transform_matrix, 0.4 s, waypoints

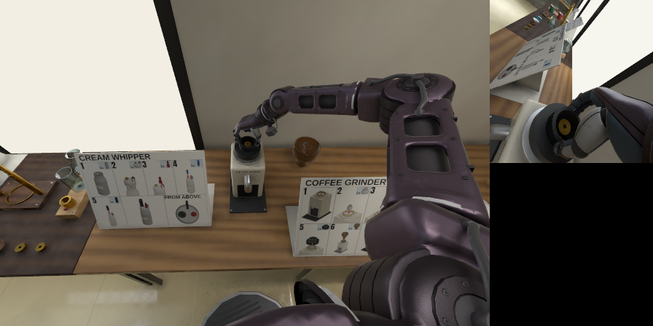R 558 -217 271, 0 -1 -100, 70 72 -1, 50, tips 12 8 105, 20 71 105, 5 70 105, -8 33 49, -18 34 44. Base. Head -22 51. Camera 121 -32 750, 58 -23 -78, -37 -93 0
matrix: -0.717 0.697 0.000 0.558 0.697 0.717 -0.009 -0.217 -0.007 -0.007 -1.000 0.271; gripper: 0.050; thumb: 0.012 0.008 0.105; index: 0.020 0.071 0.105; middle: 0.005 0.070 0.105; ring: -0.008 0.033 0.049; little: -0.018 0.034 0.044
base: 0.000 0.000 0.000
head: -0.381 0.894

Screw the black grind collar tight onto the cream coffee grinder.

matrix: -0.308 0.951 -0.007 0.558 0.951 0.308 -0.001 -0.215 0.001 -0.007 -1.000 0.270; gripper: 0.035; thumb: 0.015 0.042 0.097; index: 0.018 0.054 0.103; middle: 0.005 0.053 0.101; ring: -0.008 0.034 0.048; little: -0.018 0.035 0.043
